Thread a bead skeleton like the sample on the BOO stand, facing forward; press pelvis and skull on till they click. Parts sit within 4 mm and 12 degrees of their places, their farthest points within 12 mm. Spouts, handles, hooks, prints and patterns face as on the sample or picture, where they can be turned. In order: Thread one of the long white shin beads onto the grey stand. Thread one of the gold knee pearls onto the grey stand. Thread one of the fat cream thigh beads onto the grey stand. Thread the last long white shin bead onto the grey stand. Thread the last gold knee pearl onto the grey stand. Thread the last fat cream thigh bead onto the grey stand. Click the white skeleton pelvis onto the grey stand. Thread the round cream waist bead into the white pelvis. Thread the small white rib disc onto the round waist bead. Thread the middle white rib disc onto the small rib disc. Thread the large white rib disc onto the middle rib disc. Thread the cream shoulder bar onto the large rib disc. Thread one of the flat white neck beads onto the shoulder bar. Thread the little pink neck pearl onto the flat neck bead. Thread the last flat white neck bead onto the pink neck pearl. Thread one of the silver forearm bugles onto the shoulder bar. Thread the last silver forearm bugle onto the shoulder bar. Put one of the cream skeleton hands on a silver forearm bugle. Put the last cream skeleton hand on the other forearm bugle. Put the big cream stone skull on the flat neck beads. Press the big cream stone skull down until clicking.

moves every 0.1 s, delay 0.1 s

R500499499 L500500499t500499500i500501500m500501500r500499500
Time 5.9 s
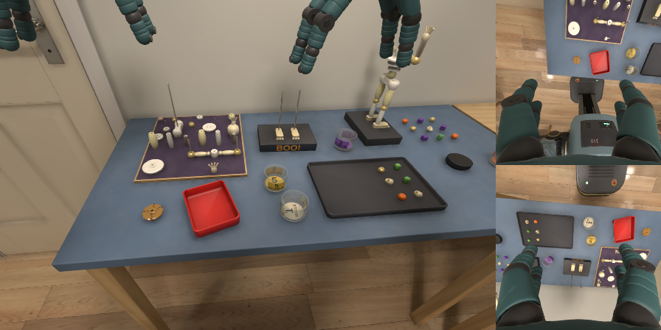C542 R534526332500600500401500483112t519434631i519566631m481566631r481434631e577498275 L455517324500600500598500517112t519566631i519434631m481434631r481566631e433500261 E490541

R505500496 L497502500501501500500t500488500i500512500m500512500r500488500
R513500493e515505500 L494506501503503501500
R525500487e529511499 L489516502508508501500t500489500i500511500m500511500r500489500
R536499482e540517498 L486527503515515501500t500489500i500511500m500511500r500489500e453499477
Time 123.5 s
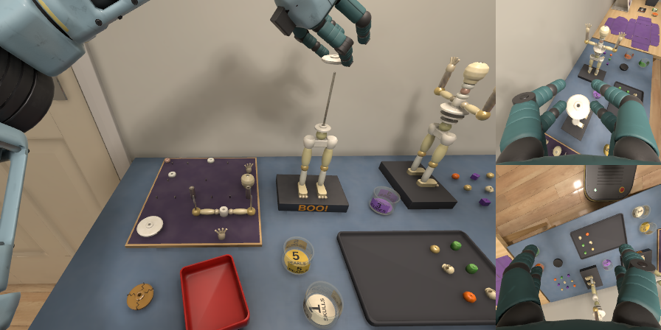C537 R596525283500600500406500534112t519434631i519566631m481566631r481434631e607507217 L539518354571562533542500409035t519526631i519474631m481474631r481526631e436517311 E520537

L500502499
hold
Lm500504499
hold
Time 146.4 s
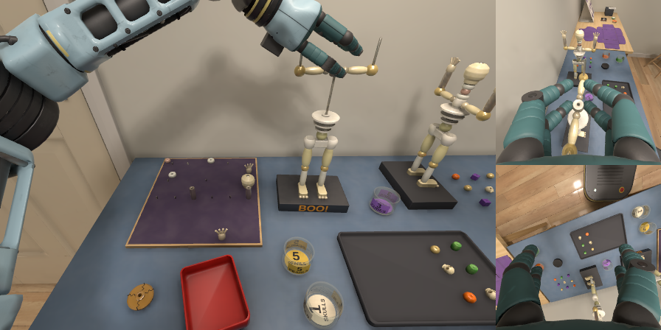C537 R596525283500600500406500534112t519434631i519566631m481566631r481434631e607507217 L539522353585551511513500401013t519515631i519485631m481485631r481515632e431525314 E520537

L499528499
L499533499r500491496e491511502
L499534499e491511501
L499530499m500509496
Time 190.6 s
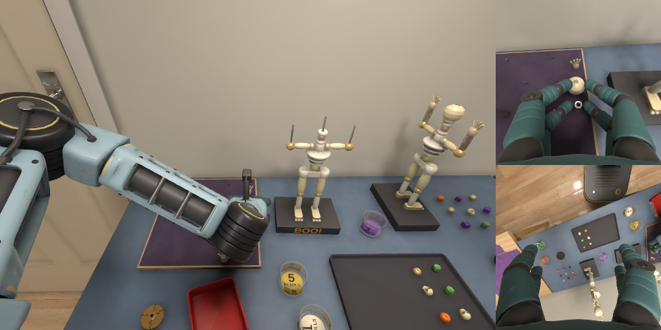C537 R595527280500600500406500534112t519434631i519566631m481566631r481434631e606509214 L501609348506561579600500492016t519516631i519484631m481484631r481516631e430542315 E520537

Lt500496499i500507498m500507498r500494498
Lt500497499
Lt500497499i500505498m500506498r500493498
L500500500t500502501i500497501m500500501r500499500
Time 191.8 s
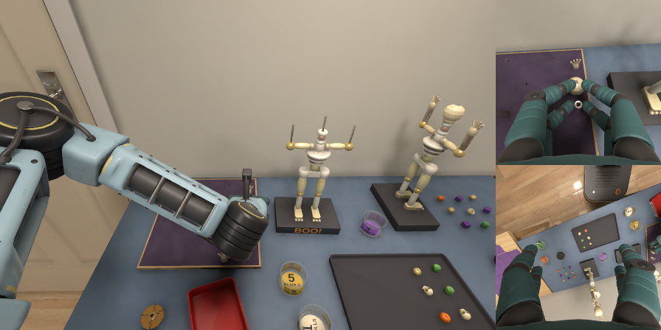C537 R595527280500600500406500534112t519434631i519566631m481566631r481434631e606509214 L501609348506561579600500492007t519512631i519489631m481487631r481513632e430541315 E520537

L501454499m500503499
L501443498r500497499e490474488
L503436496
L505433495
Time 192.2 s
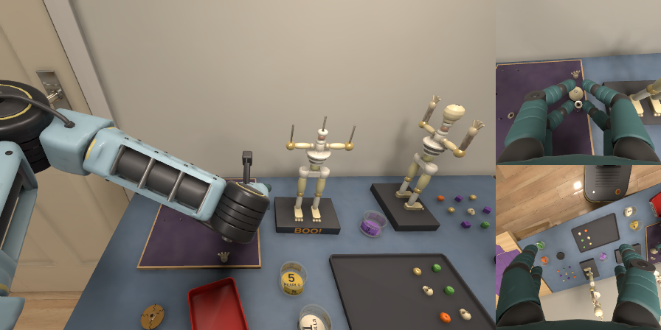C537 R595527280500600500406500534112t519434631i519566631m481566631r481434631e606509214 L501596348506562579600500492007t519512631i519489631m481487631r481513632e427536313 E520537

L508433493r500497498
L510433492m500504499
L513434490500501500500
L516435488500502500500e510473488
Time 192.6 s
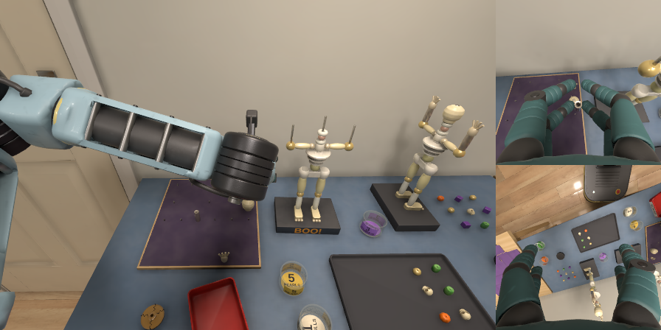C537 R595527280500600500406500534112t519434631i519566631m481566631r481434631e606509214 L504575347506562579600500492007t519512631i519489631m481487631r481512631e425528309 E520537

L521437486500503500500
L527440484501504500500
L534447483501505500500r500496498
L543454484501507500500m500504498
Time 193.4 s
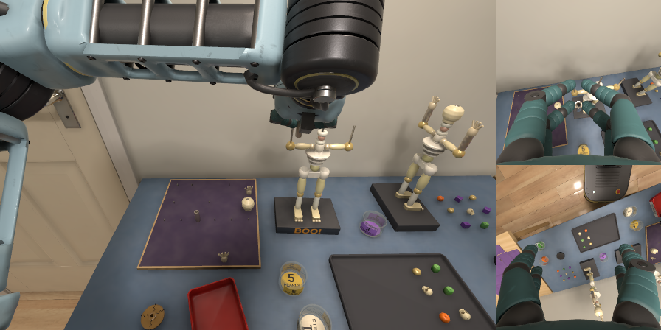C537 R595528280500600500406500534112t519434631i519566631m481566631r481434631e606509214 L525543339514562577598501481007t519512631i519489631m481488631r481513631e441514304 E520537

L557496522501511499500
L550499527501509499500r500495499
L539503527501506499500
L527507522501504499500
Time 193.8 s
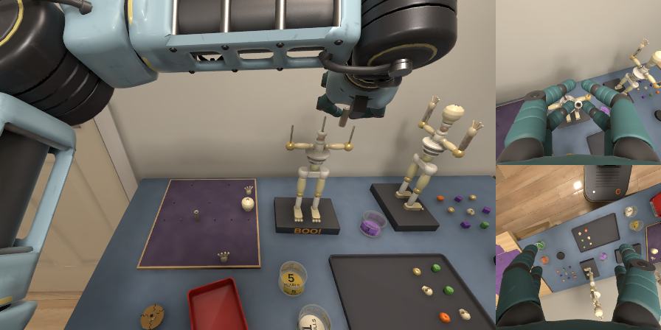C537 R595528280500600500406500534112t519434631i519566631m481566631r481434631e606509214 L544541345523562575595501470007t519512631i519489631m481488631r481513631e455516304 E520537

L515509515m500505498
L506507508r500495498
hold
hold
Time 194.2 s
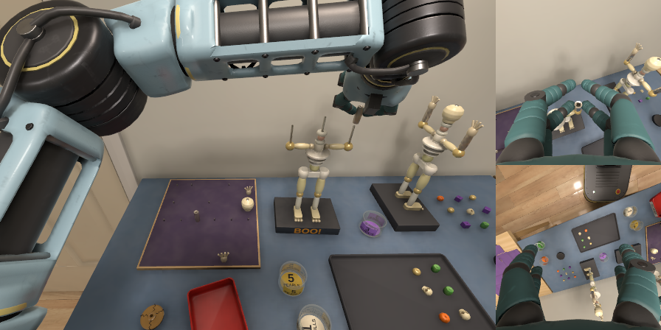C537 R594528280500600500406500534112t519434631i519566631m481566631r481434631e606509214 L551543350526562574594501467007t519512631i519489631m481488631r481512631e461519305 E520537

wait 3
Lm500506498
L498500500
hold
hold
L498500500
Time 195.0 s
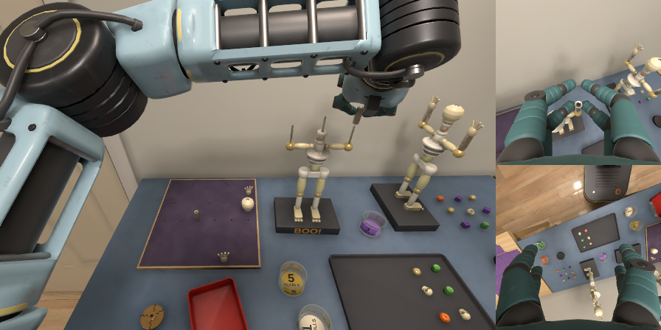C537 R595528280500600500406500534112t519434631i519566631m481566631r481434631e606509214 L551544351526562574594500467007t519512631i519489631m481488631r481512631e461519305 E520537

L498500501
L498501501
L498503501r500495497
L499505500e500499499
L499507499
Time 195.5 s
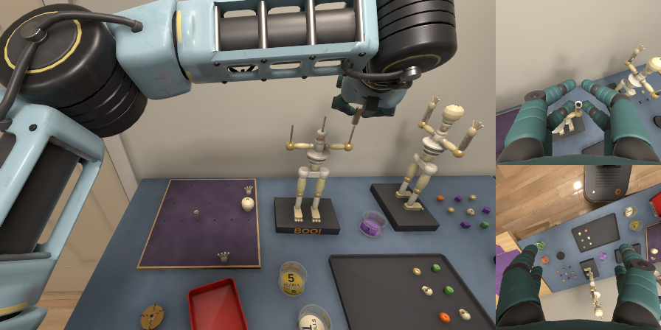C537 R595528280500600500406500534112t519434631i519566631m481566631r481434631e606509214 L551544351526562574594500467007t519512631i519489631m481488631r481512631e461519306 E520537

L499506499r500494498
hold
hold
hold
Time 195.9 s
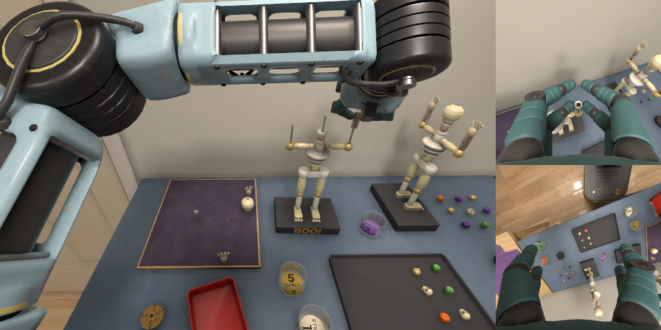C537 R595528280500600500406500534112t519434631i519566631m481566631r481434631e606509214 L551546351526562574594500467007t519512631i519489631m481488631r481512631e461519305 E520537

hold
L498506499
L498512499
L498518499m500506498
L499520499
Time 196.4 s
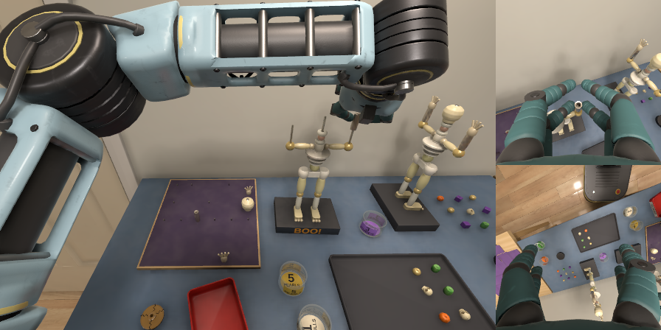C537 R595528280500600500406500534112t519434631i519566631m481566631r481434631e606509214 L551548351526561574594500467007t519512631i519489631m481488631r481512631e461519306 E520537

L499518499
L499514499r500494498
Lr500493499
hold
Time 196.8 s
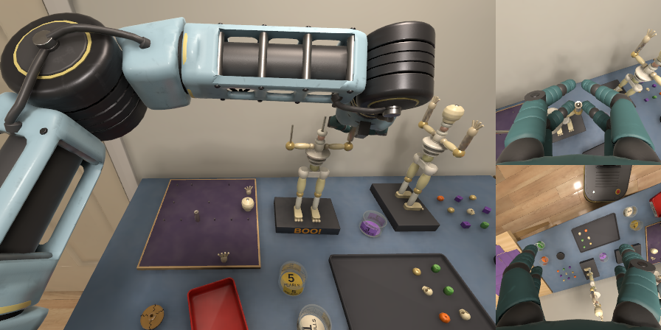C537 R595528280500600500406500534112t519434631i519566631m481566631r481434631e606509214 L551554351526561574594500467007t519512631i519489631m481488631r481512631e460521307 E520537

Lm500507498
hold
hold
Lt500506501i500494501m500500499r500500498
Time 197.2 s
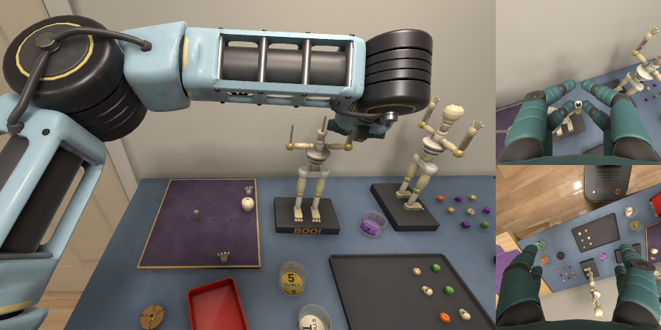C537 R595528280500600500406500534112t519434631i519566631m481566631r481434631e606509214 L551555351526562574594500467007t519512631i519489631m481488631r481512632e460521307 E520537

Lt500506500i500494500m500499498r500501497
Lt500505500m500498498r500502497
L498498498i500497500m500498499r500502499
L496494493m500497500r500503500
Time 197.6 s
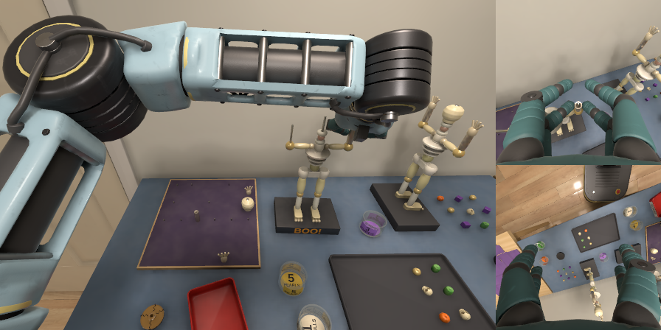C537 R595528280500600500406500534112t519434631i519566631m481566631r481434631e606509214 L551555351526562574594500467016t519517631i519484631m481487631r481513630e460521307 E520537

L493490485m500497501r500503501
L488491471m500497501r500503501
L480495460498502500500r500502501
L465500462492505503500
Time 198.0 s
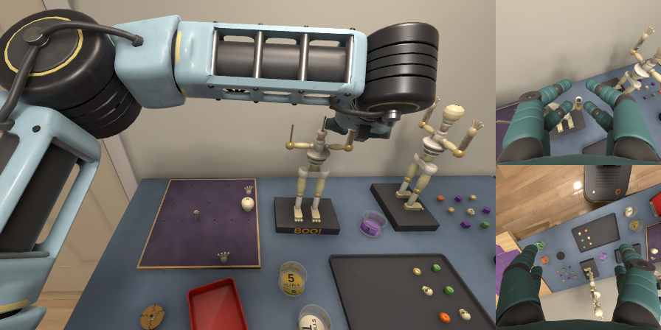C537 R595528280500600500406500534112t519434631i519566631m481566631r481434631e606509214 L550552347526561574594500467019t519518631i519483631m481484630r481516630e459520306 E520537

L451502472487508505500
L439504486484510507500
L432505497484510507500
L430508504485509507500
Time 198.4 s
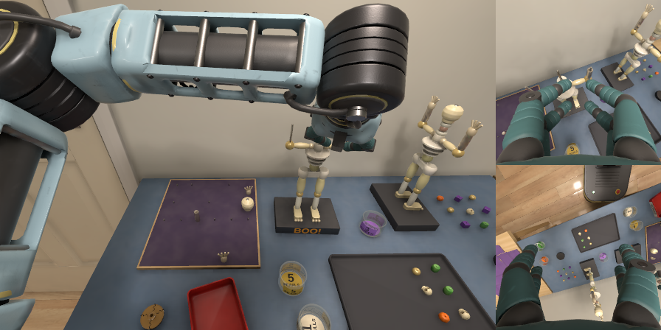C537 R594528280500600500406500534112t519434631i519566631m481566631r481434631e606509214 L540553338528568568592500461019t519518631i519483631m481483631r481517631e445519308 E520537

L429511508487508507500
L430516511488507507500e439524493
L431520512490507506500e442526489
L432525513491506505500e445528485
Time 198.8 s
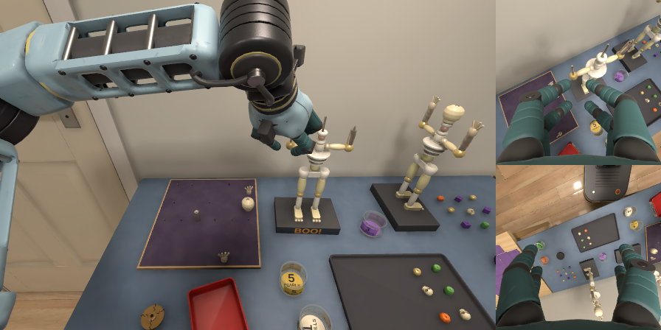C537 R595528280500600500406500534112t519434631i519566631m481566631r481434631e606509214 L516556339529580552587500451019t519518631i519483631m481483631r481517631e425526307 E520537

L434529514492505505500
L436535514494504504500
L440540514495503504500
L445546513496502503500
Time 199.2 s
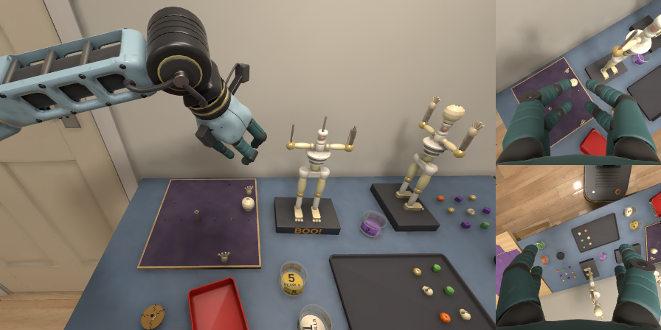C537 R595527280500600500406500534112t519434631i519566631m481566631r481434631e606509214 L495565343528586543584500446019t519518631i519483631m481483631r481517631e407536302 E520537

L450551511497501503500
L457557509498501502500
L465561507
L474561505
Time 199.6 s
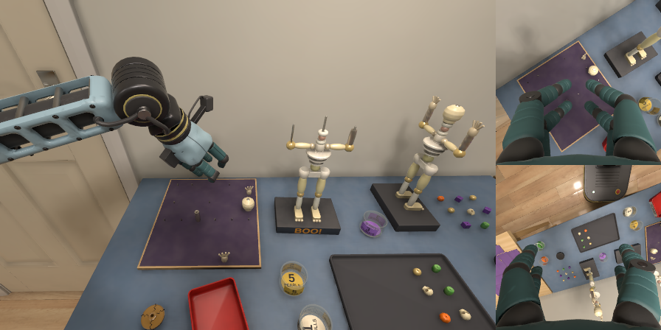C537 R595527281500600500406500534112t519434631i519566631m481566631r481434631e607509214 L480578347527588540583500444019t519518631i519482631m481483631r481517631e395547295 E520537

L483557503
L490547501
L495535500
L498521499
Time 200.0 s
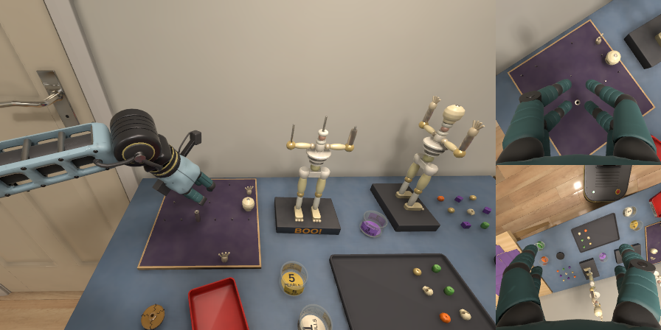C537 R595527281500600500406500534112t519434631i519566631m481566631r481434631e607509214 L472599349527588539583500444019t519518631i519482631m481483631r481517631e391554290 E520537

L499510499
hold
hold
hold
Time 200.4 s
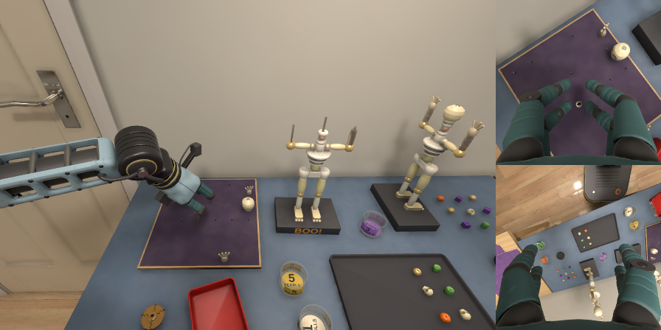C537 R595527281500600500406500534112t519434631i519566631m481566631r481434631e607509214 L471605349526588539583500444019t519518631i519482631m481483631r481517631e390555289 E520537

hold
hold
L501499499
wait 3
L501507498
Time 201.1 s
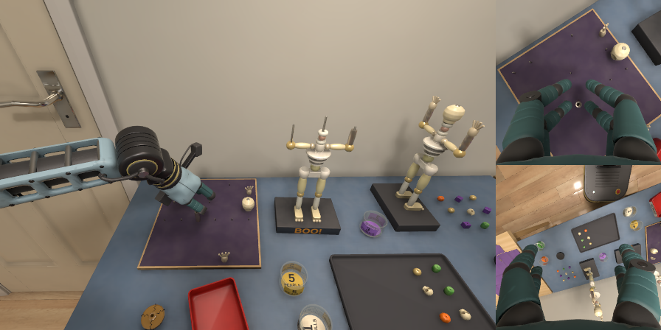C537 R595527281500600500406500534112t519434631i519566631m481566631r481434631e607509214 L471605349526588539583500444019t519518631i519482631m481483631r481518631e390555290 E520537

L501514498499500500500
L501517498
L500515499
L500509499
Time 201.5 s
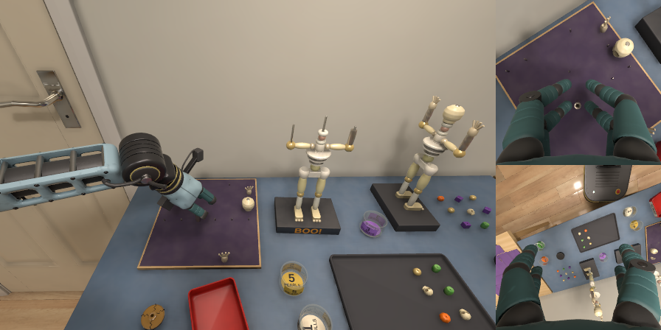C537 R595527281500600500406500534112t519434631i519566631m481566631r481434631e607509214 L472609349526588538583500444019t519518631i519482631m481483631r481518631e391555290 E520537

hold
hold
Lt500495500i500505500m500504500r500496500
L500500499
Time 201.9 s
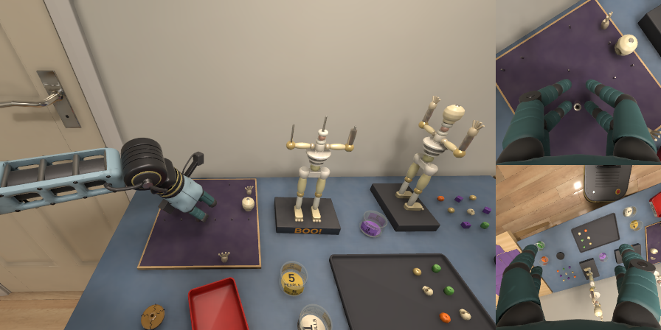C537 R595527281500600500406500534112t519434631i519566631m481566631r481434631e607509214 L472610349526589538583500444019t519518631i519482631m481483631r481517631e391556290 E520537

Lt500495500i500505500m500504500r500496500
Lt500499500i500503499
L500500500t500496498i500507497m500507498r500494498
Lt500499499i500503499m500502499r500498499
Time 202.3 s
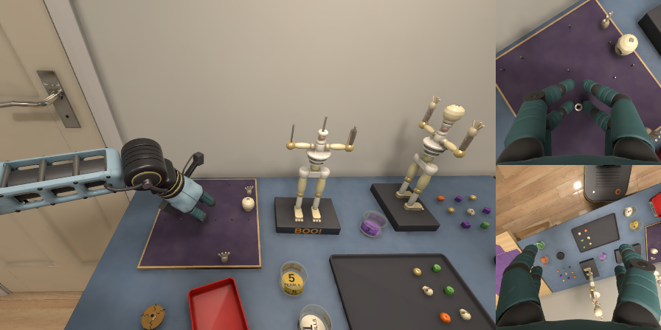C537 R595527281500600500406500534112t519434631i519566631m481566631r481434631e607509214 L472611349526588538583500444009t519513631i519488631m481486631r481514631e391556290 E520537

Lt500496499i500506498m500506498r500494498
Lm500505498r500495498
Li500503499
Lt500503501i500495502m500500501r500500501
hold
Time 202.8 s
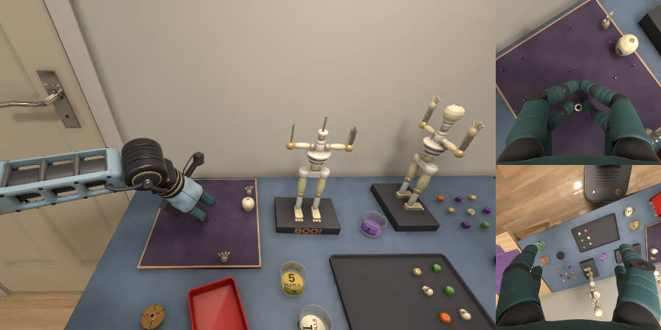C537 R595527281500600500406500534112t519434631i519566631m481566631r481434631e607509214 L472611349526589538583500444000t519509630i519494629m481488630r481512630e391556290 E520537

Lt500503501m500501501r500499501
L500498499
L500493499
L501485500m500502499r500498500
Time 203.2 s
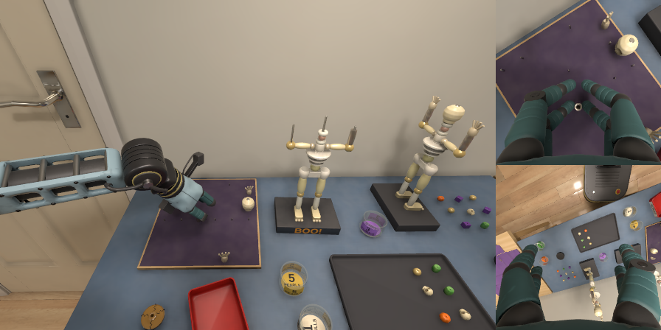C537 R595527281500600500406500534112t519434631i519566631m481566631r481434631e607509214 L472611349526589538583500444007t519512631i519489631m481487632r481513632e391556290 E520537

L506474505500501500500e504490505
L514465512500503500500m500503499
L525457519500507500500r500497499
L533453523500511500500m500503499
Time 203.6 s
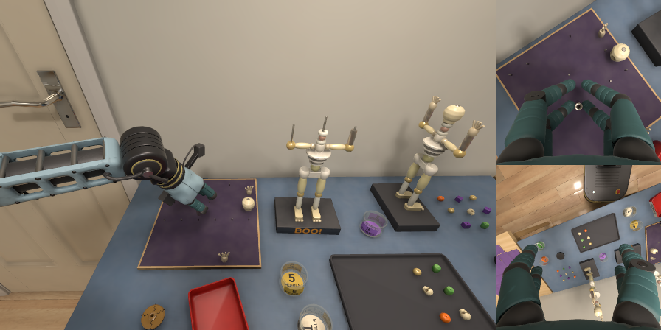C537 R595527281500600500406500534112t519434631i519566631m481566631r481434631e607509214 L473604351527588538582500443007t519512631i519488631m481487632r481513632e392554292 E520537

L539449523501515500500
L542447521501518500500r500497498
L543446517501521499500e536476525
L544446512500523499500r500497498
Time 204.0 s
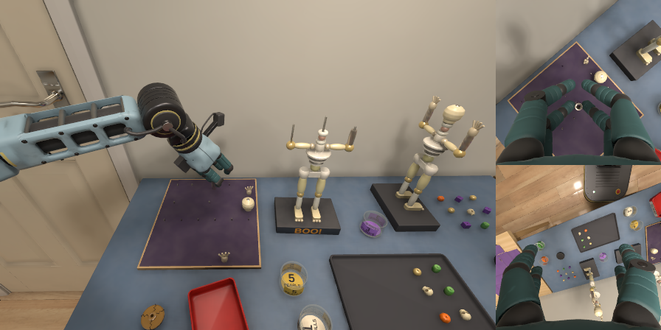C537 R595528281500600500406500534112t519434631i519566631m481566631r481434631e606509214 L484589358531589534573500432008t519512631i519488631m481487632r481513632e401547301 E520537

L545446507500524499500m500503498
L545446502501524499500
L546446497501524499500m500504498r500496499
L546446492501524499500
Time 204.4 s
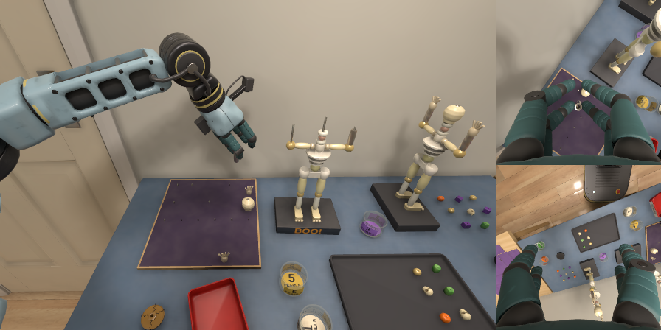C537 R595527280500600500406500534112t519434631i519566631m481566631r481434631e606509214 L499572361539589524554499416008t519512631i519488631m481487631r481513631e414540308 E520537

L546447487501522500500
L545448483500520500500m500504499
L541453480500517500500
L537460479500513499500
